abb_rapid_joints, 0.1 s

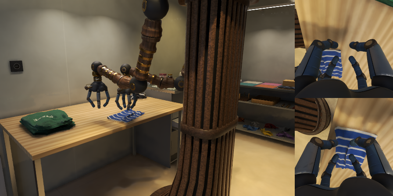R joints -51 13 20 96 -5 -108 52, 535 60 907, 1 0 -100, 92 -38 1, 58, tips 0 -39 179, 40 0 179, 0 39 179, -39 0 179. L joints -23 21 25 89 -9 -108 -128, 676 207 925, 0 0 -100, 56 83 0, 57, tips 0 38 179, 38 0 179, 0 -39 179, -39 0 179. Torso joints 549. Base. Camera -629 1035 1319, 68 -70 -22, -72 -70 0
T_ROB_R: MoveAbsJ [-50.7,12.9,20.2,96.4,-4.9,-107.9,51.8], vmax, fine, tool0;
T_ROB_R: g_MoveTo 58.0;
T_ROB_R: Set_thumb [0.0,-38.7,179.2];
T_ROB_R: Set_index [39.5,-0.1,179.1];
T_ROB_R: Set_middle [-0.1,38.8,179.0];
T_ROB_R: Set_ring [-39.4,0.1,179.1];
T_ROB_L: MoveAbsJ [-22.6,20.9,25.4,88.9,-9.2,-107.6,-128.1], vmax, fine, tool0;
T_ROB_L: g_MoveTo 57.2;
T_ROB_L: Set_thumb [0.0,38.1,179.3];
T_ROB_L: Set_index [38.4,-0.2,179.3];
T_ROB_L: Set_middle [0.3,-38.6,179.3];
T_ROB_L: Set_ring [-38.6,0.1,179.2];
Set_torso [549.4];
Set_base [0.0,0.0,0.0];

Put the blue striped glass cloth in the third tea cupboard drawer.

T_ROB_R: MoveAbsJ [-52.4,12.7,20.7,92.7,-4.9,-104.2,61.3], vmax, fine, tool0;
T_ROB_R: g_MoveTo 58.1;
T_ROB_R: Set_index [39.7,-0.1,179.1];
T_ROB_R: Set_middle [-0.1,39.6,179.1];
T_ROB_R: Set_ring [-39.5,0.1,179.0];
T_ROB_L: MoveAbsJ [-23.0,20.9,25.1,86.7,-9.1,-105.2,-126.7], vmax, fine, tool0;
T_ROB_L: g_MoveTo 56.8;
T_ROB_L: Set_thumb [0.0,38.2,179.3];
T_ROB_L: Set_index [38.2,-0.2,179.3];
T_ROB_L: Set_middle [0.3,-38.7,179.2];
T_ROB_L: Set_ring [-38.7,0.1,179.1];
Set_base [-0.1,0.0,0.0];
